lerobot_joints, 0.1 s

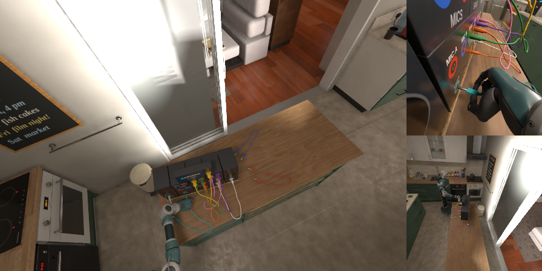R joints 81 31 -97 64 -137 69 -53, 759 -237 892, 41 16 -90, 33 -94 -2, 2, tips 17 34 106, 19 57 109, 7 45 62, -11 43 56, -22 42 50. Torso joints 686. Base. Camera 527 -599 2213, 49 23 -84, 21 -97 -14
{"j1.pos": 81.4, "j2.pos": 31.2, "j3.pos": -96.8, "j4.pos": 63.6, "j5.pos": -136.6, "j6.pos": 68.9, "j7.pos": -53.2, "grip.pos": 2, "thumb_x.pos": 17.4, "thumb_y.pos": 34.1, "thumb_z.pos": 105.9, "index_x.pos": 19.4, "index_y.pos": 57.4, "index_z.pos": 108.6, "middle_x.pos": 6.5, "middle_y.pos": 44.8, "middle_z.pos": 62.2, "ring_x.pos": -10.5, "ring_y.pos": 42.7, "ring_z.pos": 55.8, "little_x.pos": -22.1, "little_y.pos": 42.4, "little_z.pos": 50.4, "t1.pos": 686.5, "forward.pos": 0.0, "left.pos": 0.0, "turn_left.pos": 0.0}

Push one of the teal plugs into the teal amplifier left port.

{"j1.pos": 81.3, "j2.pos": 31.3, "j3.pos": -96.8, "j4.pos": 63.9, "j5.pos": -137.4, "j6.pos": 68.3, "j7.pos": -52.2, "grip.pos": 0, "thumb_x.pos": 18.3, "thumb_y.pos": 40.2, "thumb_z.pos": 102.9, "index_x.pos": 20.3, "index_y.pos": 49.4, "index_z.pos": 104.3, "middle_x.pos": 6.5, "middle_y.pos": 44.8, "middle_z.pos": 62.1, "ring_x.pos": -10.8, "ring_y.pos": 42.9, "ring_z.pos": 55.8, "little_x.pos": -21.7, "little_y.pos": 42.4, "little_z.pos": 50.2, "t1.pos": 686.5, "forward.pos": 0.0, "left.pos": 0.0, "turn_left.pos": 0.0}
